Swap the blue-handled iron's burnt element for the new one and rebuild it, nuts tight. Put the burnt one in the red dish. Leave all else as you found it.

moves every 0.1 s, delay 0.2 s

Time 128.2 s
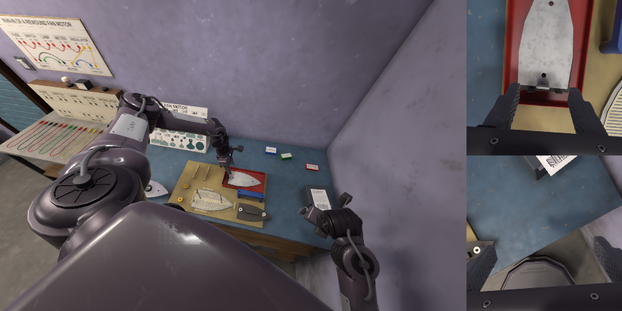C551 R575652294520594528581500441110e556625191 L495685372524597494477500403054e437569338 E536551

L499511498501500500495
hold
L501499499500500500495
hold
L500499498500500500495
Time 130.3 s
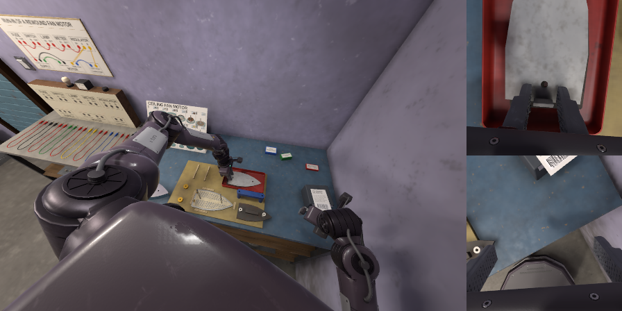C551 R575652294520594528581500441110e556625192 L495702372524597494477500403028e445578337 E536551

L500499498501500501497
hold
L500498498500500500497
hold
hold
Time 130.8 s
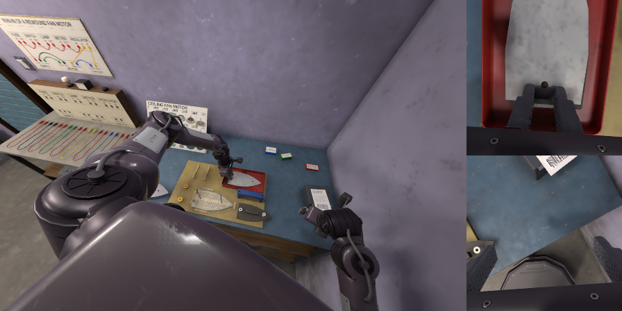C551 R575652294520594528581500441110e556625192 L495702372523597495477500403022e445578337 E536551

L500499499500500500497
hold
L500499498500500500497
hold
L500499499500500500497
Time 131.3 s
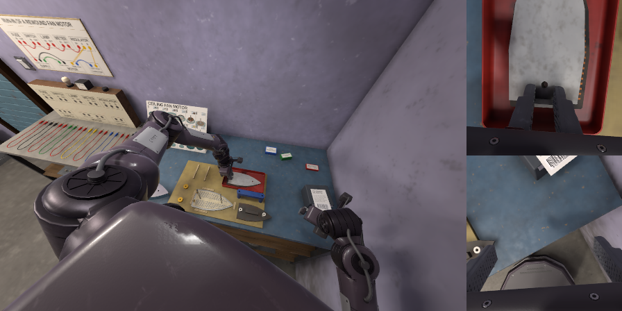C551 R575652294520594528581500441110e556625192 L495702372523597495477500403020e445578337 E536551

hold
L500497498500500500497
L500486498
L500473499500500499497
L499460499
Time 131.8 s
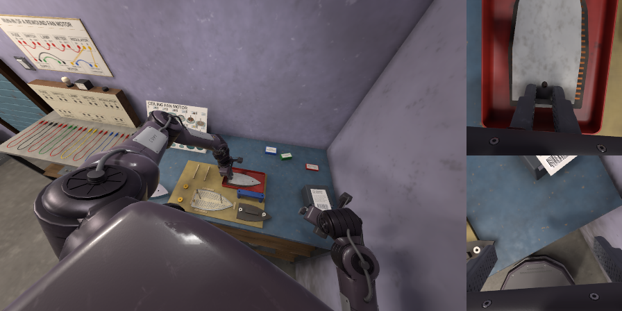C551 R575652294520594528581500441110e556625191 L495700372523597494477500403018e443576337 E536551

L497452496500500500497
L491449492
L484453486
L474463478500500500497
L465474472
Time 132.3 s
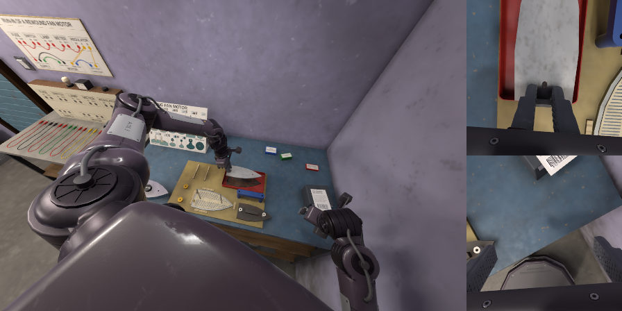C551 R575652294520594528581500441110e556625191 L491676369524597495478500403016e427562336 E536551

L460486469
L459494468
L458498467499500500497
L458499467
L460499468
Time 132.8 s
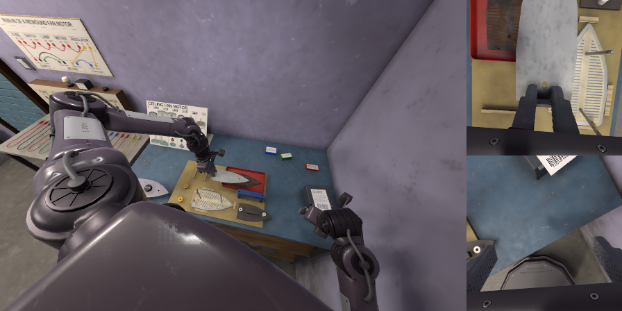C551 R576652294520594528581500441110e556625192 L470668353524597495478500403016e404555322 E536551

L463500470
L471501477
L481501485
L492500492
L498500497500499500497
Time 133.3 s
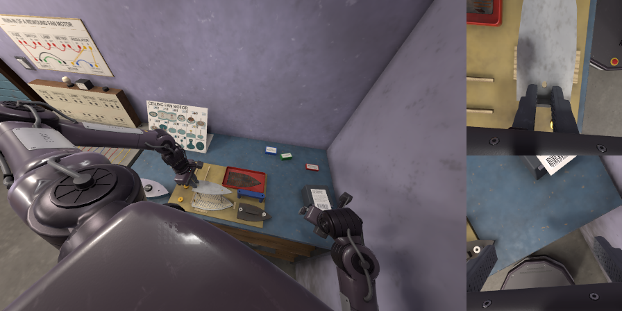C551 R576652294520594528581500441110e556625192 L452669340524597495478500403015e393552308 E536551

hold
L500499498500500500500
hold
hold
hold
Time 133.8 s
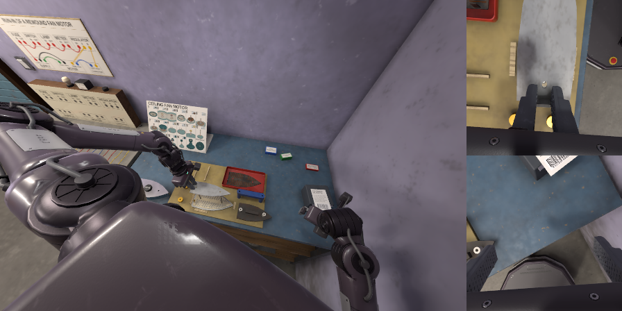C551 R576652294520594528581500441110e556625192 L451669339524597495478500402015e392551307 E536551

hold
L501506500
L500512500
L500513499
L500511499
L500511498
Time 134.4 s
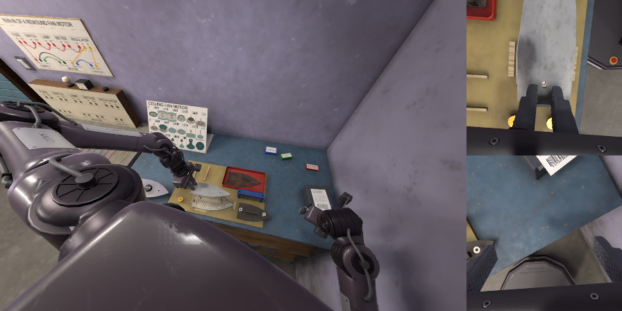C551 R576652294520594528581500441110e556625192 L451673339524597495478500402015e394552310 E536551

L500511498
L500507498
hold
hold
hold
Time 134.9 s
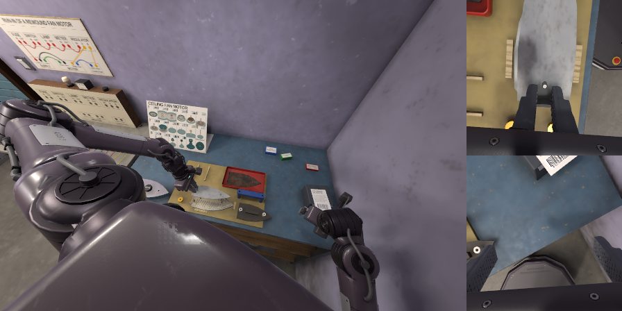C551 R576652294520594528581500441110e556625192 L451678339524597495478500402015e396554312 E536551

L500508498
L500517499
L500522499
L500524499
L500525498
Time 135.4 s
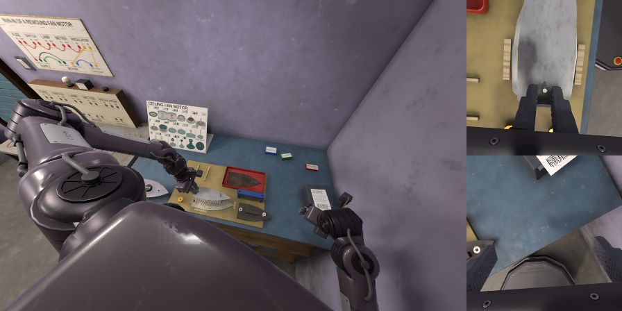C551 R576652294520594528581500441110e556625192 L451685339524597495478500402015e399556317 E536551

L500525498
L500521499
L500517499
L500513499
L500510498
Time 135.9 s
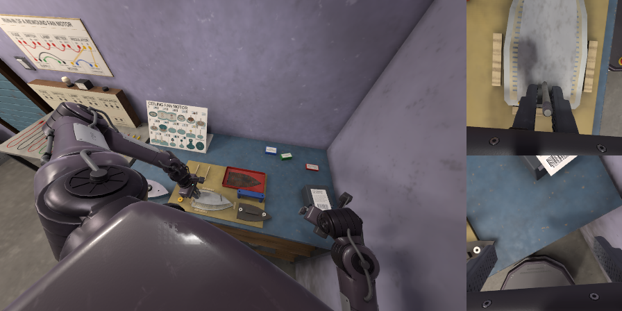C551 R576652294520594528581500441110e556625192 L451698339524597494478500402015e406563323 E536551

L501505498
hold
hold
L500499499500500500518
hold
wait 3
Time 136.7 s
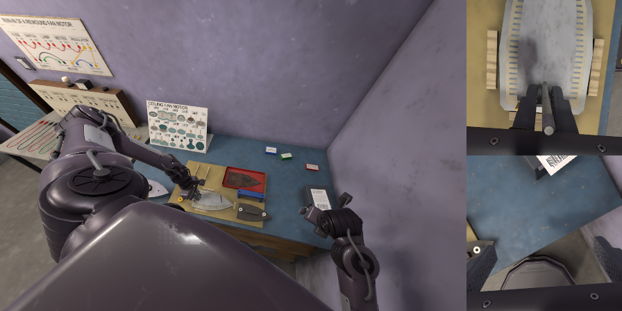C551 R576652294520594528581500441110e556625192 L451701339523597495478500402015e408565324 E536551

hold
hold
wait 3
L500487499
L500474499
L500463498
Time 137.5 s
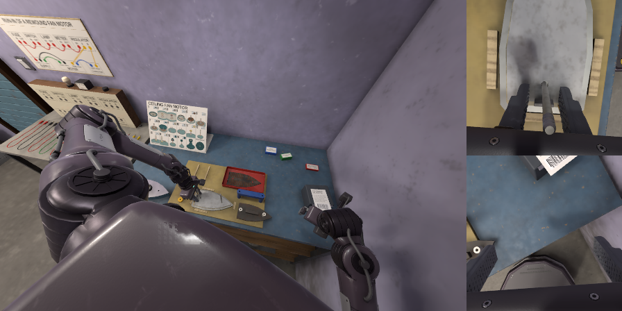C551 R576652294520594528581500441110e556625192 L451700339523597494478500402033e407563323 E536551

L500455498
L500450499
L503451498500497500503
L515466495500483501500
L528483493500467503500
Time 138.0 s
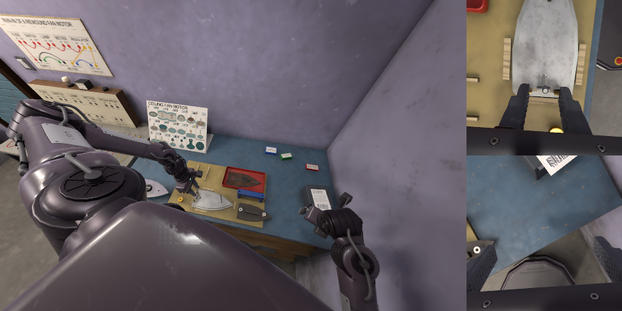C551 R576652294520594528581500441110e556625192 L452677339524597495479500402033e394552311 E536551

L536493492499457504500
L538498491499454503500
L536500490499455503500
L533499490498456503500e531513531
L532499490498456502500
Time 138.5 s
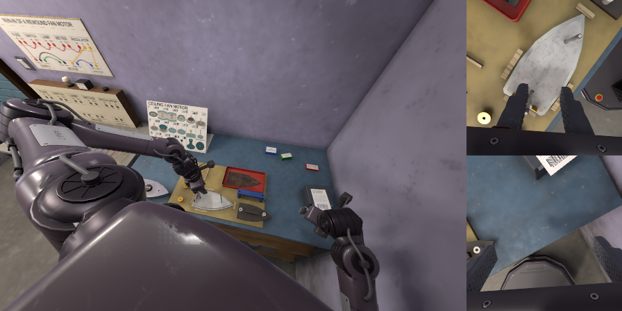C551 R576652294520594528581500441110e556625192 L468671336517598509546500411036e400556318 E536551

L533499490498456502500
L534500488497456501500
L535499489497456501500
L535499488496455501500
L536499487496453500500e548515516
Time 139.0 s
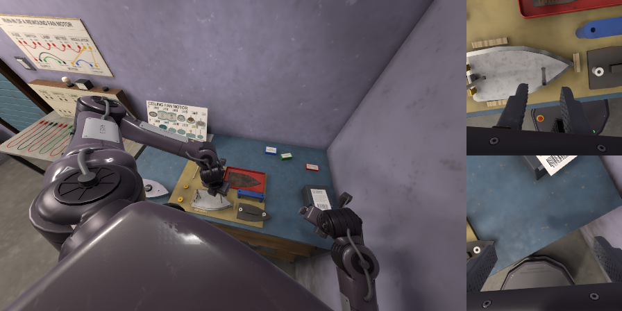C551 R576652294520594528581500441110e556625192 L486671331504599512596500474036e422564333 E536551

L537499487497452499500e546514511
L538499487497452499500e541516506
L538501486497452498500e537517502
L538504487497453497500e534516499
L536514488498456497500
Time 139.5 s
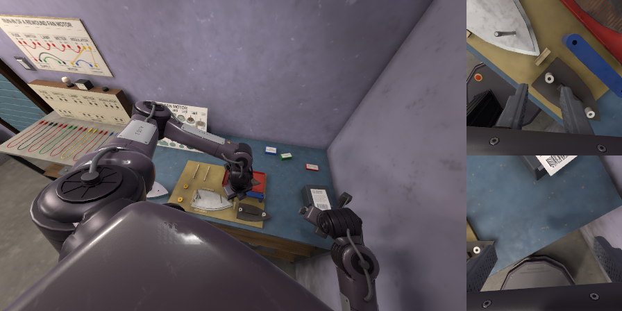C551 R575652294520594528581500441110e556625192 L504671325497600506586500551036e441571338 E536551

L532528490499461497500
L524538492499471498500
L514542495500482498500
L505538498500492499500
L500529499500497499500
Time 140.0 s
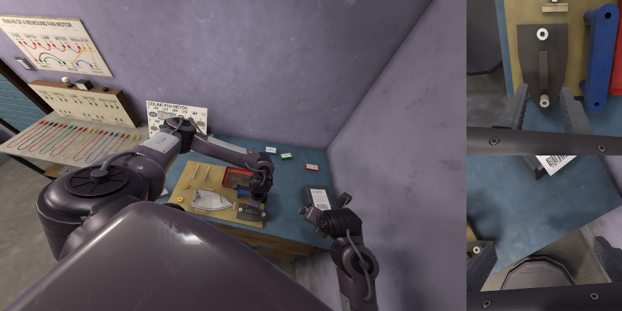C551 R575653294520594528581500441110e556625192 L522682320499600500528500596036e457583335 E536551

L499516500
L499506500
hold
hold
hold
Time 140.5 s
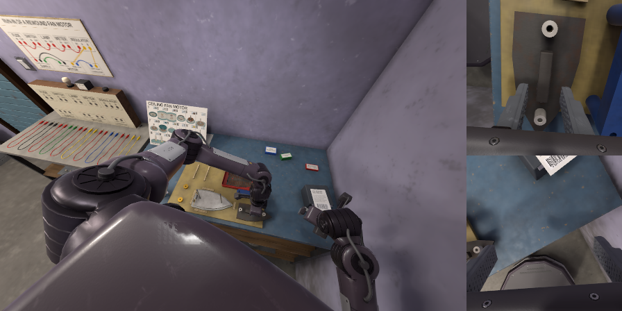C551 R575652294520594528581500441110e556625192 L524696319500600500520500598036e460590332 E536551

L493503500
L488507501
L489511500
L493513500
L497512500
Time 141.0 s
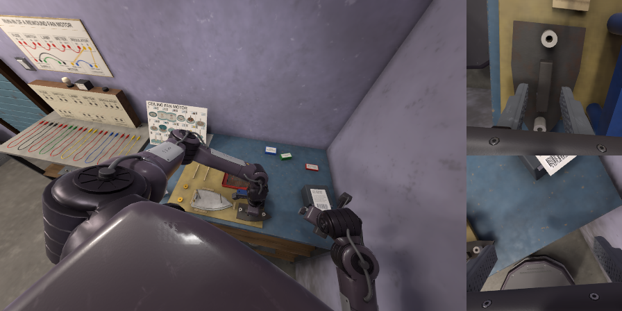C551 R575652294520594528581500441110e556625192 L521699320500600500520500598036e457591331 E536551

L499509499
L500505499
hold
hold
L499499499501501500464
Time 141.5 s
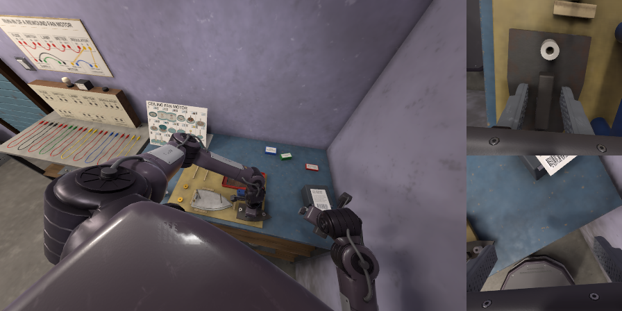C551 R575653294520594528581500441110e556625192 L520703320500600500520500598036e458592330 E536551

hold
L500499499500500500500
hold
hold
hold
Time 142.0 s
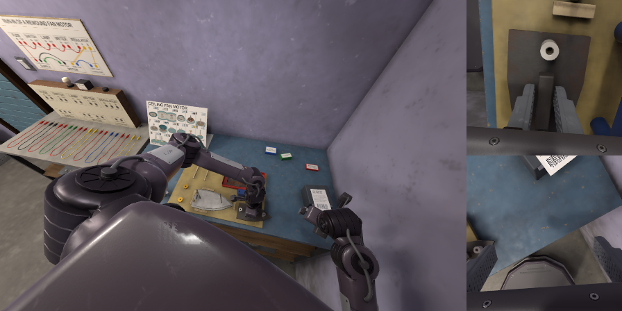C551 R575652294520594528581500441110e556625192 L520703320500600500520500598016e458592330 E536551

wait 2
L500487499
L500473499
L502458500
L500447499
L497442500
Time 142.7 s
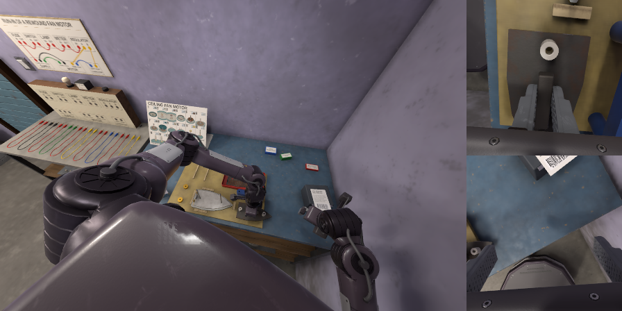C551 R575652294520594528581500441110e556625191 L519696320500600500520500598016e455589332 E536551

L492444502
L481451505e480471511
L470458509e472465510
L459470512e460472502
L452481513e452480494
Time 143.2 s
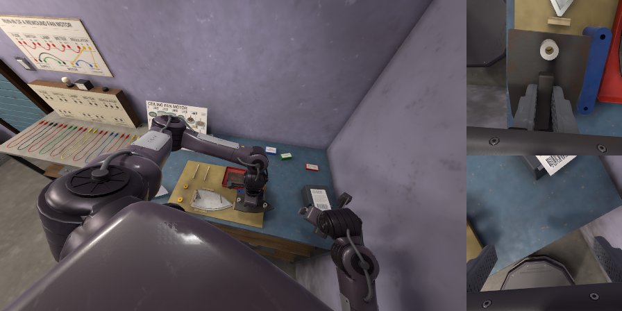C551 R575652294520594528581500441110e555625192 L513669322500600500520500598016e443574338 E536551

L449491514e451483488
L449495514e453482484
L449497514
L451498514
L453499513
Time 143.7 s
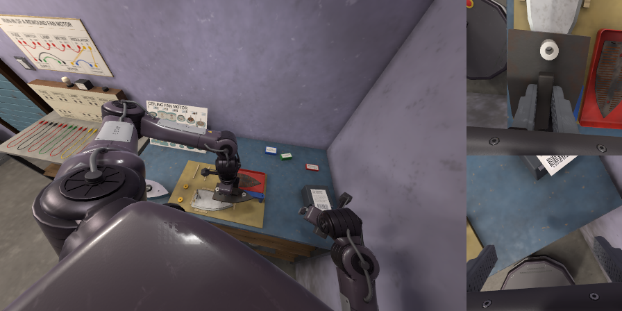C551 R575652294520594528581500441110e556625191 L487663329500600500520500598016e417564330 E536551

L457502511
L471508507
L487512503
L498508500
hold
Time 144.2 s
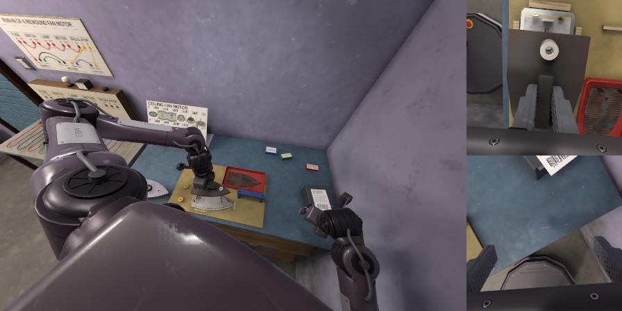C551 R576652294520594528581500441110e557625192 L466666336500600500520500598016e405559322 E536551

hold
hold
hold
hold
L500503499
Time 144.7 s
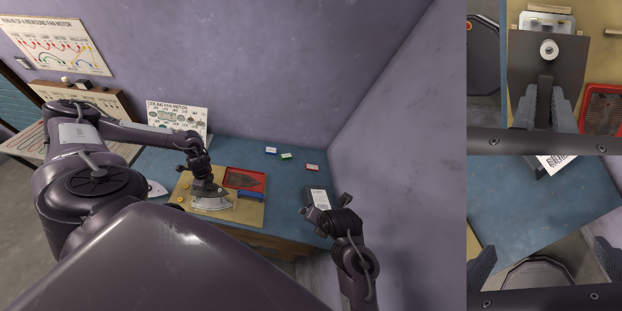C551 R576652294520594528581500441110e556625192 L466668336500600500520500598016e404559322 E536551

L501510499
L501511498
L500509498
L500509498
L500509498
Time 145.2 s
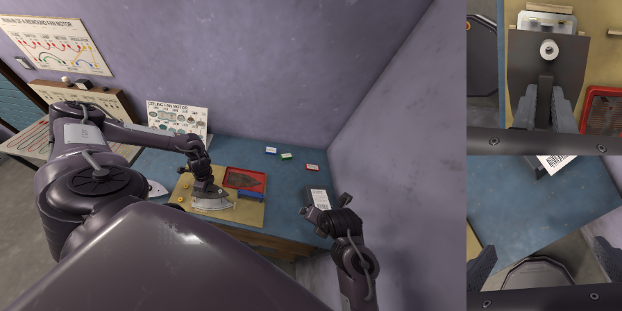C551 R576652294520594528581500441110e556625192 L466673336500600500520500598016e406561323 E536551

L499504498
hold
L501496499
hold
hold
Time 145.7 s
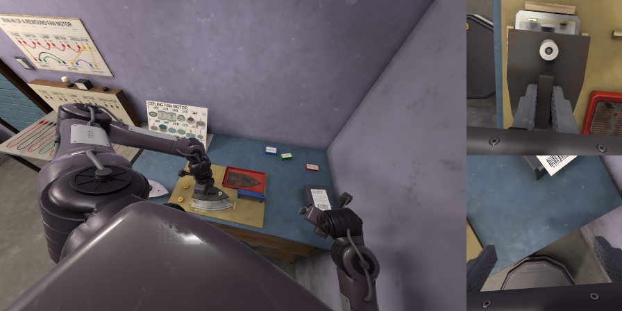C551 R576652294520594528581500441110e556625192 L466677336500600500520500598016e407563323 E536551

hold
L500505498
L500514498
L500520498
L501521499
L500522499
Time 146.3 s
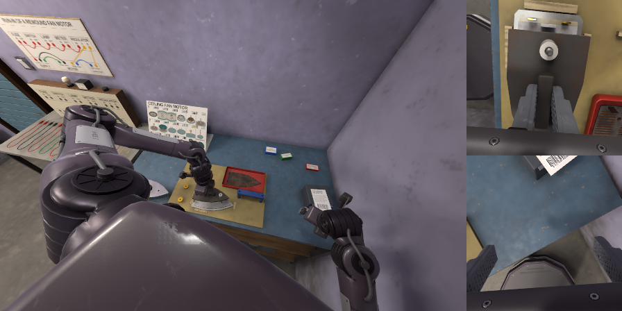C551 R576652294520594528581500441110e556625192 L466684336500600500520500598016e410566325 E536551

L500521499
L500517498
L500512498
L500509498
L501507499
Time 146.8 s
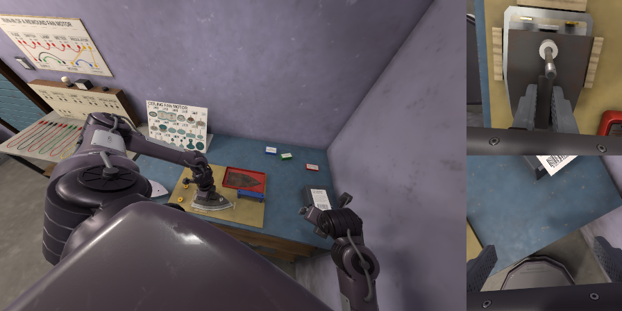C551 R576652294520594528581500441110e556625192 L466695336500600500520500598016e414571326 E536551

hold
hold
L500497498
hold
L500499498500501500520
hold
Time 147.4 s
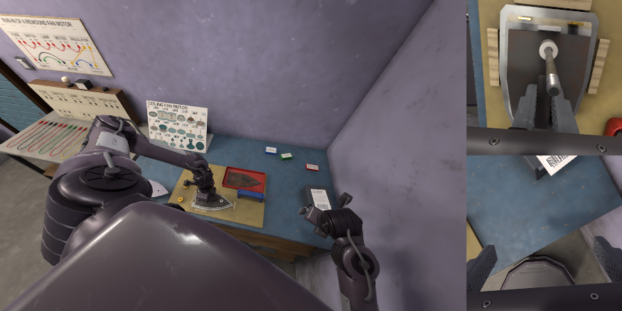C551 R576652294520594528581500441110e556625192 L466699336500600500520500598016e416574327 E536551

L500499499500500500500
L500499499
hold
hold
hold
hold
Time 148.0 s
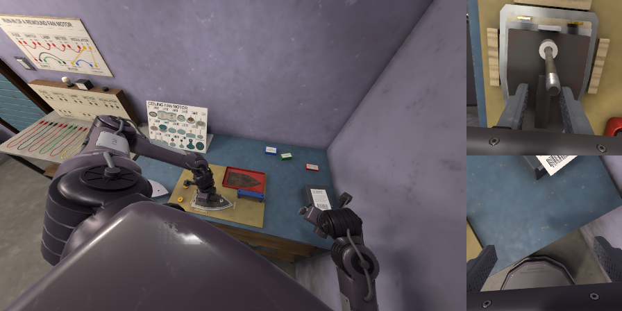C551 R576652294520594528581500441110e556625192 L466699336500600500521500598036e416574327 E536551

L500486498
L500472498
L500460499
L499452499500500500524
L492451500
L484455502
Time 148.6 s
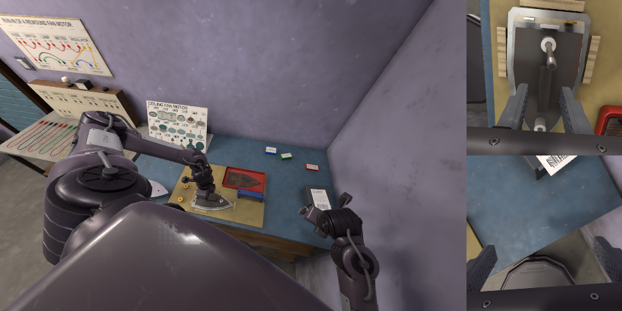C551 R575652294520594528581500441110e556625192 L466686336500600500521500598036e409565324 E536551

L469472505
L454490507
L447499508
L446500509
L447499509
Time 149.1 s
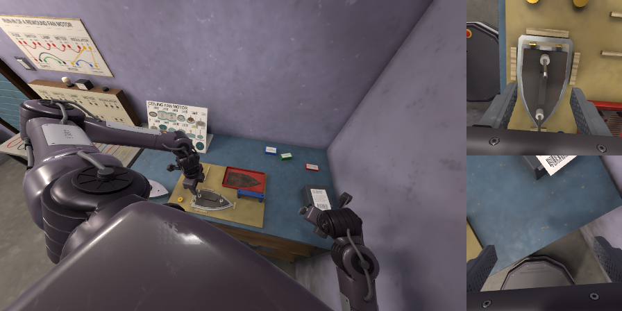C551 R575652294520594528581500441110e556625192 L450670339500600500521500598060e396553313 E536551

L448498508e487487481
L448499508
L449499509
L447499508
L447499508
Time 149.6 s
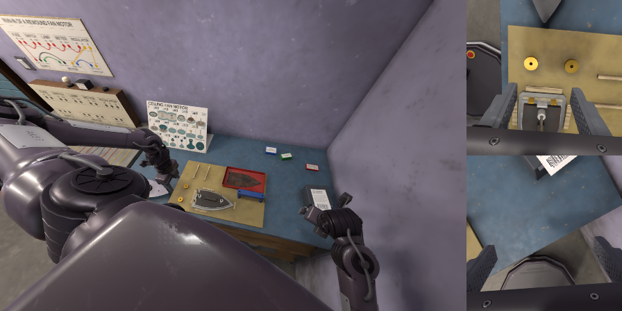C551 R576652294520594528581500441110e556625192 L421671345500600500521500598060e390545304 E536551

L448501508
L449504508
L452514508
L458525507
L470535505
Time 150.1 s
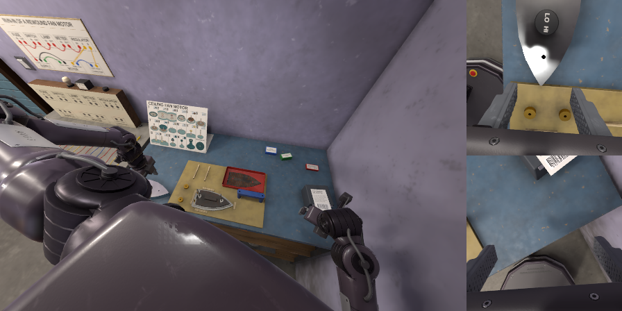C551 R576652294520594528581500441110e556625192 L392673350500600500521500598060e391544304 E536551

L481540502
L492534500
L498523499
L500511498
hold
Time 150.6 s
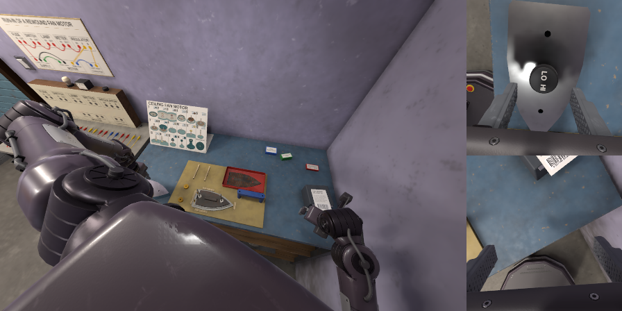C551 R576652294520594528581500441110e556625192 L380691352501600500521500598060e398557314 E536551

hold
hold
L501507499
L501515499500499500500
L501516498
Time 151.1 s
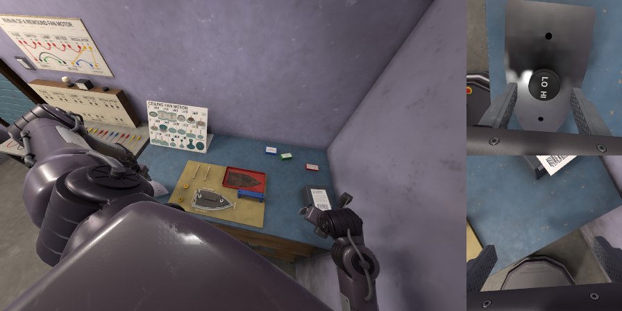C551 R576652294520594528581500441110e556625192 L380693352500600500521500598060e399559315 E536551

L500512499
L500505498
L500500498
hold
L501499499501500500460
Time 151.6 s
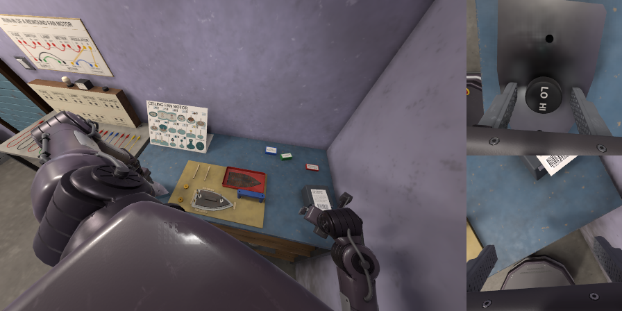C551 R576652294520594528581500441110e556625192 L380700352500600500520500598060e401564317 E536551

L501499499500500500460
L500499499500500500460
L501499499500500500460
L501499498500500500460
L501499499500500500490
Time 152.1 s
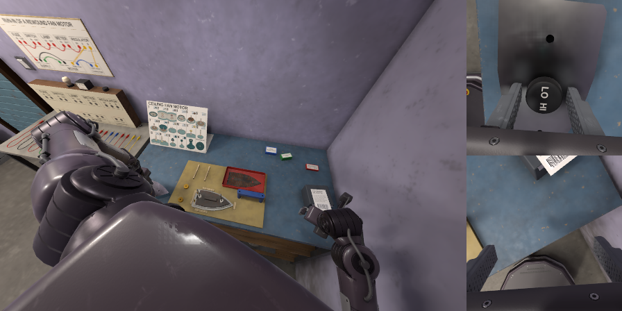C551 R576652294520594528581500441110e556625192 L380700352500600500520500598040e401564317 E536551

L500499499500500500490
L500499499500500500490
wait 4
L500487499
L500473499
L500459498
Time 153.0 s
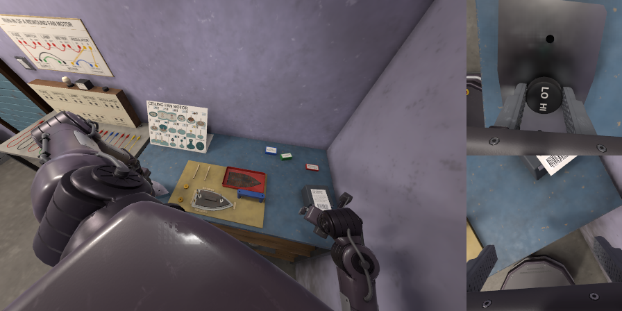C551 R576652294520594528581500441110e556625192 L380700352500600500520500598039e400563316 E536551

L501450497
L503446497e480468472
L507447497e483473470
L516451496
L526456494
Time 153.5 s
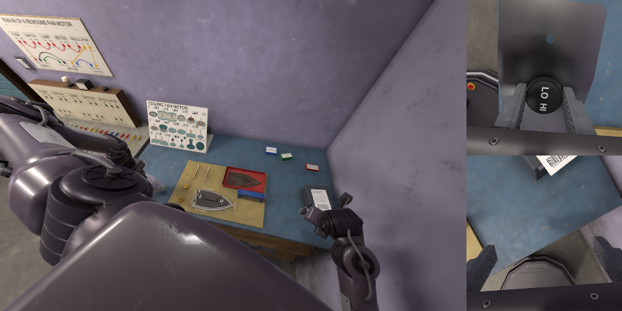C551 R576652294520594528581500441110e556625192 L381675352500600500520500598039e390545303 E536551

L538468492
L547480491
L551490490
L551496489
L552499489e502509508
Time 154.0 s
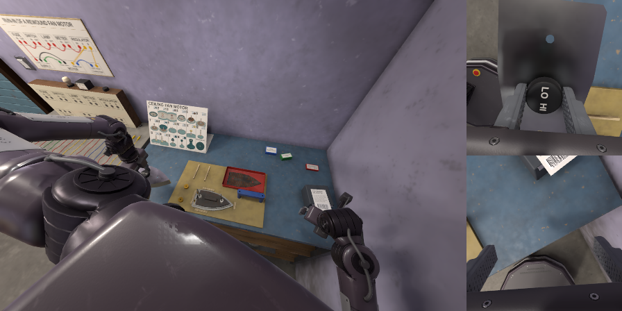C551 R576653294520594528581500441110e556625192 L400658349500600500520500598039e387538295 E536551

L552499489e503512511
L552498489e504512513
L552498489
L552499489
L553499490
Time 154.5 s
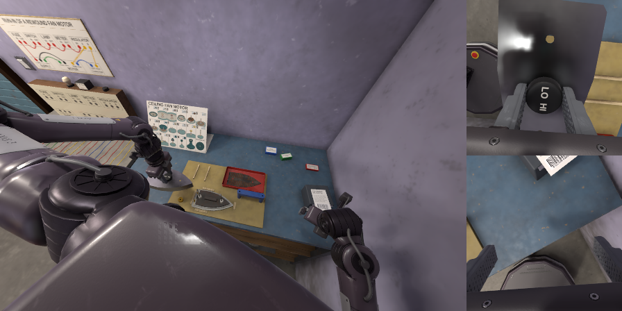C551 R576652294520594528581500441110e556625192 L428657343500600500520500598039e389543301 E536551

L552499489
L552499489
L551501489
L547505489
L532517492
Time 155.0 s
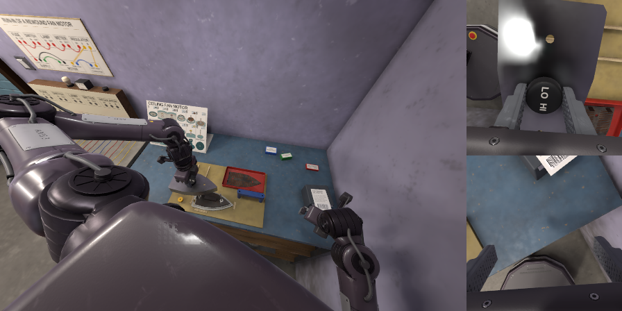C551 R576652294520594528581500441110e556625192 L457658338500600500520500598039e398554316 E536551

L514528496
L502528498
L499522498
L499511498
L500502499
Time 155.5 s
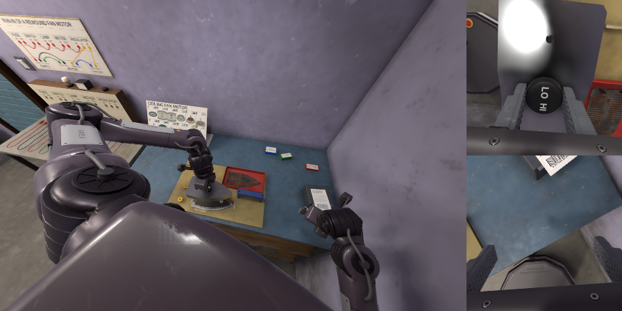C551 R575652294520594528581500441110e556625192 L468669336500600500520500598039e406562322 E536551

hold
hold
L501503498e504500503
L500508498e506502504
L500510499
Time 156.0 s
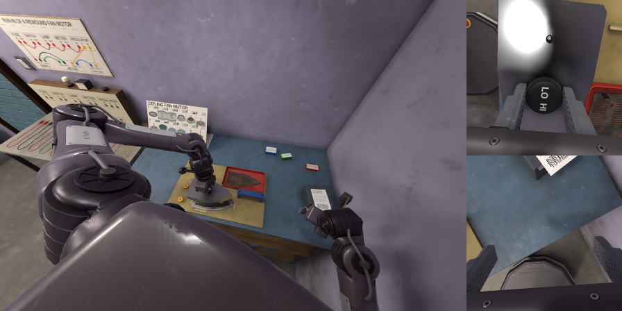C551 R576652294520594528581500441110e556624192 L468672336500600500520500598039e407562323 E536551

L500510499
L500510498
L500509498
L500505499
hold
